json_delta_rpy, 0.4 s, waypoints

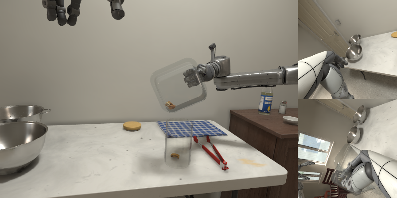R 518 -318 349, -38 92 7, 81 37 -45, 0, tips 16 38 134, 27 51 135, 7 53 135, -11 53 131. L 528 107 469, 0 0 -100, -100 0 0, 104, tips 9 10 133, 25 -112 135, 6 -113 135, -11 -113 131. Camera 265 336 414, 54 -81 -22, -83 -56 3

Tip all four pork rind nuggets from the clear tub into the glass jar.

{"right": {"position": {"x": -12.8, "y": 21.4, "z": -1.1}, "rotation": {"roll": -6.7, "pitch": 1.1, "yaw": -3.0}, "thumb": {"thumb_x": -2.9, "thumb_y": 12.5, "thumb_z": -4.2}, "index": {"index_x": -5.3, "index_y": -8.0, "index_z": -3.7}, "middle": {"middle_x": -1.2, "middle_y": -1.7, "middle_z": -0.8}, "ring": {"ring_x": -1.0, "ring_y": -1.8, "ring_z": -0.8}}, "left": {"position": {"x": 0.0, "y": -0.3, "z": 0.0}, "rotation": {"roll": -0.1, "pitch": -0.1, "yaw": 0.0}}}
